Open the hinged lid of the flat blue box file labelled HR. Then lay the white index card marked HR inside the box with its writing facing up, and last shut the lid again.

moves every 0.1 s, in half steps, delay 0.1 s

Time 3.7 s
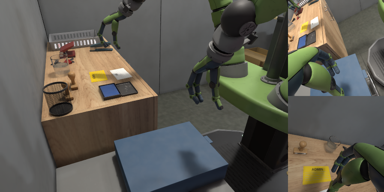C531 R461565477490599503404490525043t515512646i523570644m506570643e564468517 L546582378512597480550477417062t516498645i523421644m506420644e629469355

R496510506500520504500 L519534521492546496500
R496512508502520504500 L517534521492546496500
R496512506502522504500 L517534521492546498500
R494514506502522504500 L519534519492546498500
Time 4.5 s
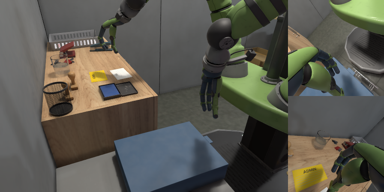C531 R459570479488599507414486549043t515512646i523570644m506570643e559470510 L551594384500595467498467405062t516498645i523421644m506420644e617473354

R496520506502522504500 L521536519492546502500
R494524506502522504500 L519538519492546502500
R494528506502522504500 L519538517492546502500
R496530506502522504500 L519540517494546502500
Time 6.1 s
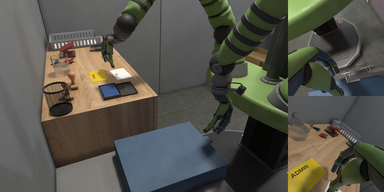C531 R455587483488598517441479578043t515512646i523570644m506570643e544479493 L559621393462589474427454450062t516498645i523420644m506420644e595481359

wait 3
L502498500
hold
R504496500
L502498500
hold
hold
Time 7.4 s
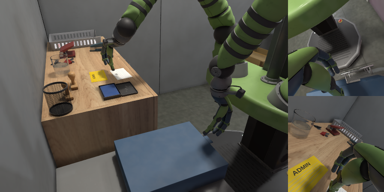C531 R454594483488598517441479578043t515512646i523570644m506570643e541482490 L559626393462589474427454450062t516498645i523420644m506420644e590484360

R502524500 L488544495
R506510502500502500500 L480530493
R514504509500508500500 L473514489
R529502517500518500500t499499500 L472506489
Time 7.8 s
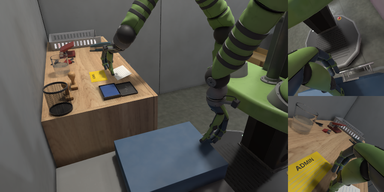C531 R455597483488598516442480579043t516512646i523570644m506570643e539483489 L556633392462589474427454450062t516498645i523420644m506420644e584488360

R547502528500528500500 L476496491
R564502535502536500500 L484490495
R572502539502540500500 L494480498
R574502539502540500500t497499500 L498468500498500502500
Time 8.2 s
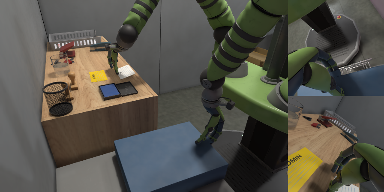C531 R462597487490598518455480587044t516512646i523570644m506570643e541482489 L552632390462589474427454450062t516498645i523420644m506420644e584489359

R564502535502536500500 L500452500
R549500528502528498500 L500436500498502504500i500501500
R531490517 L496416498496504504500
R519478511500510498500t499502500i500497500m500498501 L490400498496504506500
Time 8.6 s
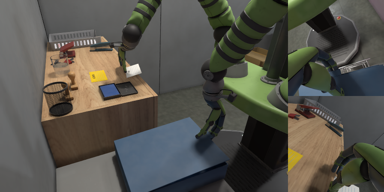C531 R472597492494598519474480594045t515510646i523570644m506570643e543480490 L552624390460588473427452451063t516498645i523420644m506420644e589485358

R521474513490512496500t500508501i500495500m500492501 L480384495496506506500
R531478523480522495500t501510500i500495500m500495500 L470374489496506506500e588452502
R539486530472528495500t501504500i500494500m500494500 L459372486496508506500i500501500
R543490532470532495500t500504500i500495500m500496500 L451374484496508506500
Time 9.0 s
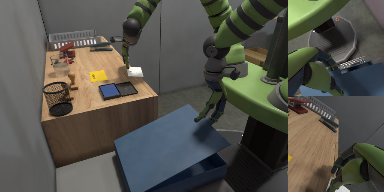C531 R477594495498599511484489598030t515519647i523564644m506564644e546477497 L547601389456585473427448456062t516498645i523420644m506420644e607475357

R543490532468532497500t500503500i500497499m500497499 L443380482494508508500m500501500
R545492532468532497500t500510500i499495498m500496498 L437384479494506508500
R545492532468530499500t500501500i500499500m500499500 L429390475494506508500
R545494530468530501500m500500501 L423394473496506506500
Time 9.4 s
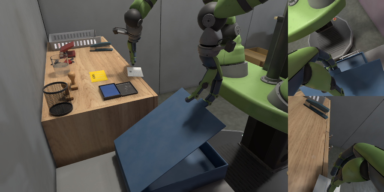C531 R485593500499600492503508600019t515525647i522559643m506560643e552473508 L536581385451583473428444460062t516498645i523421644m506420644e615472358

R543494528468530501500 L417402470496508508500
R539496528468530503500 L411410468496508508500m500501500
R535498524468530505500 L404422466494508508500
R531502523468530507500 L400432464494506508500
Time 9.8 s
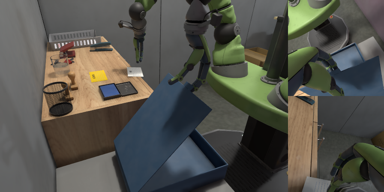C531 R491592503494596474520527594024t515521647i523560644m506560644e560471519 L520565380446580474428440465062t516498645i523421644m506420644e613473358

R527504519466530509500 L396442463494506508500
R523506517466530509500 L392450461496506510500
R519506513466528511500 L390458459496508510500
R514508509469528513500 L390468459496508510500
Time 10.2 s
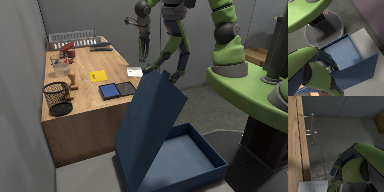C531 R494593505484590459532544584024t515521647i523560644m506560644e565470525 L504556375442578474429437468062t516498645i523421644m506421644e605476358

R514510507469528515500 L390478459496508508500
R514512505469528515500 L390486461496508508500
R512516505469528517500 L400492464496506508500
R512518505471526517500 L415498470496506508500
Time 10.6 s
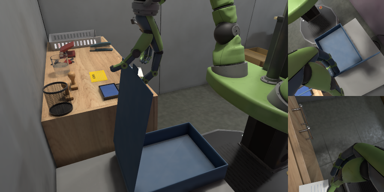C531 R495595506467577446541563566024t515521647i523560644m506560644e572469532 L482553367438575476430433473062t516498645i523421644m506421644e589485358

R512524503471528519500 L437500477
R512526503473528521500 L455502482498504506500
R510530500473528523500 L475500489498502504500
R510532500475526523500
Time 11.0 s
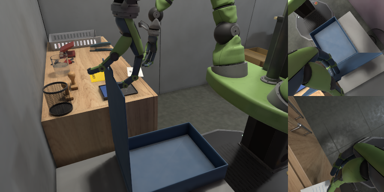C531 R496598506451565442542576549024t515521647i523560644m506560644e574469534 L473553364435573477432431475062t516498645i523421644m506421644e583490359

R508530500479522519500
R506524502485518517500
R504516504492512510500
hold
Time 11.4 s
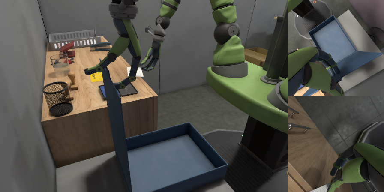C531 R496602506437551442538586534024t515521647i523560644m506560644e572470535 L472553364435572476432431476062t516498645i523421644m506421644e582491359

hold
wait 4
R502498500
L504498500
hold
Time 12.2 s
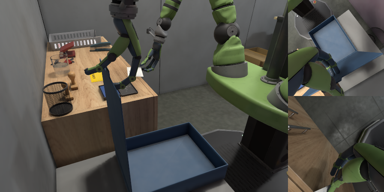C531 R496603506435550442537586533024t515521647i523560644m506560644e571471536 L472553364435572476432431476062t516498645i523421644m506421644e582491359

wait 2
R491498488
R481498475
R472498465
R470498463
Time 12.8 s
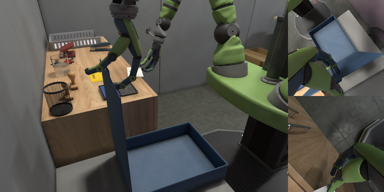C531 R495603505435550442537586533024t515521647i523560644m506560644e570471535 L472553364435572476432431476062t516498645i523421644m506421644e582491359

R470498465
R473494467t500502500i500497500m500497500
R481478475t500505500i500495500m500495500
R491460486i500496500m500496500
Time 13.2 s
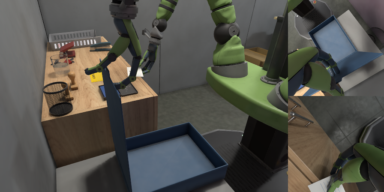C531 R489603499435550442538586533023t515521647i523560644m506560644e565471532 L472553364435572476432431476062t516498645i523421644m506421644e582491359

R498462496i500498499m500499499
R502478500i500499500m500499500
hold
Rt500502500i500499501m500498501
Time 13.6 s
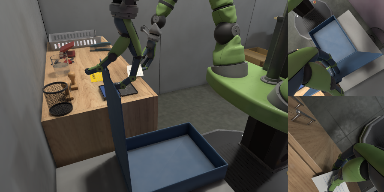C531 R488598497435550442537586533015t515526647i523556643m506556643e569470531 L472553364435572476432431476062t516498645i523421644m506421644e582490359

Rt500504499i500495500m500495500
Ri500495500m500494500
Rt500504500i500494500m500494500
Rt500505500i500495500m500494500
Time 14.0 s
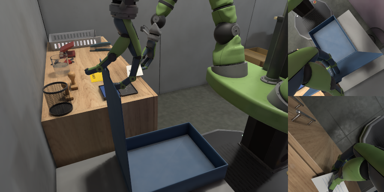C531 R488598497435550442537586533007t515530646i523552644m506551644e569470531 L472553364435572476432431476062t516498645i523421644m506421644e582491359

Rt500505500i500495500m500495500
Rt500502500i500498499m500499499
Rt501507500i499496498m500499498
Rt501512499i498494496m500497497
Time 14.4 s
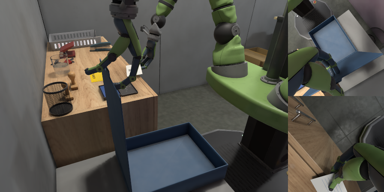C531 R488598497435550442537586533001t515531646i523548645m506547645e569470531 L472553364435572476432431476062t516498645i523421644m506421644e582491359

Rt501513499
R502494500i498493497m499495498
R502484500
R502468498502500498500
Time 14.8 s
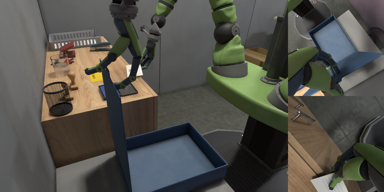C531 R488598497435550443537586533000t515533646i523548644m506548644e570469531 L472553364435572476432431476062t516498645i523421644m506421644e582491359

R498448492506500494500
R492434490510500490500
R487434489512500489500
R488444491510500490500
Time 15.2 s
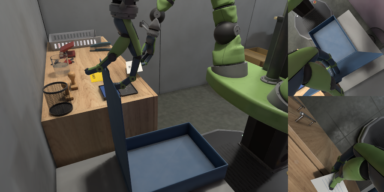C531 R487590496438555444541584536000t514533646i523548644m506548644e576468533 L472553364435572476432431476062t516498645i523421644m506421644e582491359

R492464492
hold
hold
hold
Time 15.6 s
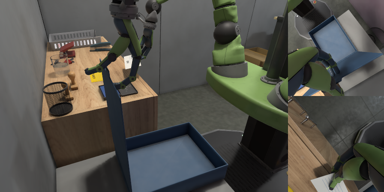C531 R485584495440559446544581539000t514533646i523548644m506548644e578468534 L472553364435572476432431476062t516498645i523421644m506421644e582491359

R504498500
hold
R504496490502496500500
R503496472502488498500
R506494448504476496500
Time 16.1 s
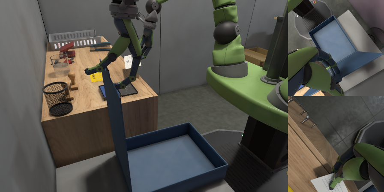C531 R486584494441559445543581541000t514533646i523548644m506548644e577468533 L472553364435572476432431476062t516498645i523421644m506421644e582491359

R507492424506466496500
R508488408506458496500
R508488400506454496500
R512488397506452496500
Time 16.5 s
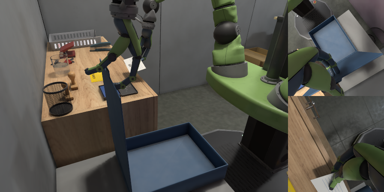C531 R487583481454562437537578550000t514533646i523548644m506548644e574467529 L472553364435572476432431476062t516498645i523421644m506421644e582491359

R515488391508452496500
R525490383508454498500
R533492376508456498500e468502447
R541494374506458498500
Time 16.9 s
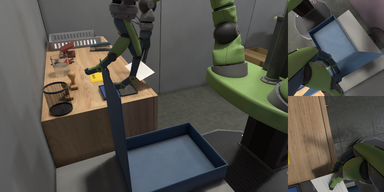C531 R491582462474566430523575562000t514533646i523548644m506548644e569467520 L472553364435572476432431476062t516498645i523421644m506421644e582490359

R545496376506460498500
R551496376504464500500
R553496374504466500500
R555496375504466500500
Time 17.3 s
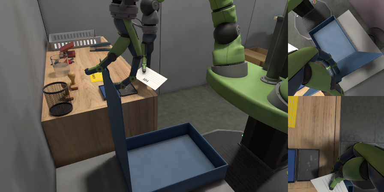C531 R499582440492569428508572569000t514533646i523548644m506548644e564468511 L472553364435572476432431476062t516498645i523421644m506421644e582490359

R555496375504466500500
R555498375504466500500
R557500375504466502500
R555504375504468502500
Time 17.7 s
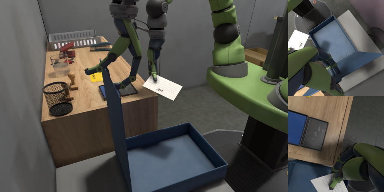C531 R510581416508572431492570571000t514533646i523548644m506548644e561469496 L472553364435572476432431476062t516498645i523421644m506421644e582490359

R555512377504468502500
R553528382504470502500 L502498500
R549550390504474502500
R540578410502480502500
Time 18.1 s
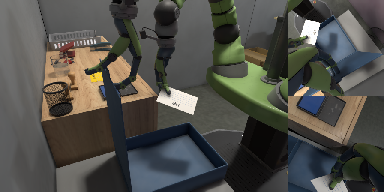C531 R518585398518574435480568571000t514533646i523548644m506548644e559471484 L472553363435572476432431476062t516498645i523421644m506421644e582490359

R529602435502488500500
R518620459500494500500
R513630471
R509620480e463560432
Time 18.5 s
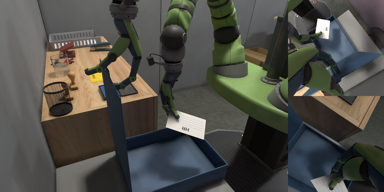C531 R523602386523575438475567570000t514533646i523548644m506548644e555479467 L472553363435572476432431476062t516498645i523421644m506421644e582490359

R507600484
R506566490
R506534496
hold
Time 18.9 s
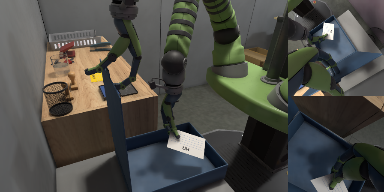C531 R524619383523574437475567570000t514533646i523548644m506548644e550488457 L472553363435572476432431476062t516498645i523421644m506421644e582490359

hold
hold
R500512500
R500528500i499494497m500494497
R502552500
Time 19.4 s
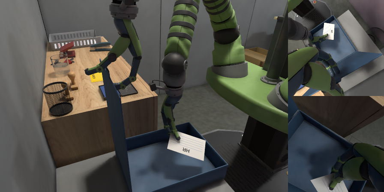C531 R525620383523574437475567570000t514533646i523548644m506548644e550489456 L472553363435572476432431476062t516498645i523421644m506421644e582490359

R502566500
R502576502
R502574502
R502560502
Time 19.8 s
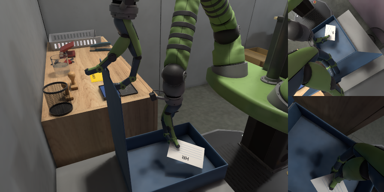C531 R525632383523574437475567570000t514533646i523548644m506548644e546497449 L472553363435572476432431476062t516498645i523421644m506421644e582490359

R502540500t501509500i499495498m500496498
R502518498504500502500t500503500i500498499m500499499
R502508496512500503500t500499500i500501500m500501500
R504508492520500507500t500499500i500502500m500501500
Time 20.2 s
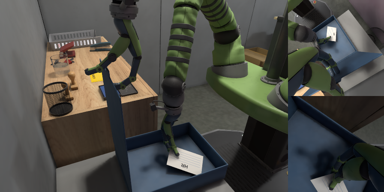C531 R525639383523575437475567570000t514533646i523548644m506548644e545500446 L472553363435572476432431476062t516498645i523421644m506421644e582490359

R506514492527500511500t500498500i500502500m500502500
R506522490529500513500t500498501i500502500m500503500e553528434
R504522494531500513500t500494501i500506500m500507500e551534436
R500518502531502513500t500487500i500512499m500511499e546534444
